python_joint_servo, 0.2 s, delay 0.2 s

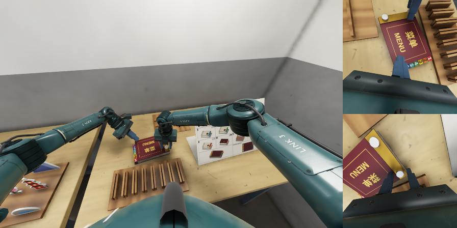R joints 82 -2 -116 63 -85 64 -113, 487 35 50, 0 0 -100, -4 -100 0, 36. L joints 59 40 -73 61 -71 72 -91, 524 210 67, -10 -59 -80, -98 17 -1, 0. Torso joints 485. Base. Head 1 40. Camera 114 1 602, 76 1 -64, 2 -100 0
right.servo_j([1.434, -0.030, -2.019, 1.094, -1.487, 1.115, -1.968])
right.gripper.move(0.036)
left.servo_j([1.022, 0.695, -1.266, 1.059, -1.235, 1.264, -1.597])
left.gripper.move(0.000)
torso.move(0.485)
base.move(0.000, 0.000, 0.000)
head.move(0.015, 0.700)

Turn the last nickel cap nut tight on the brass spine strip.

right.servo_j([1.420, -0.024, -1.993, 1.095, -1.515, 1.131, -2.839])
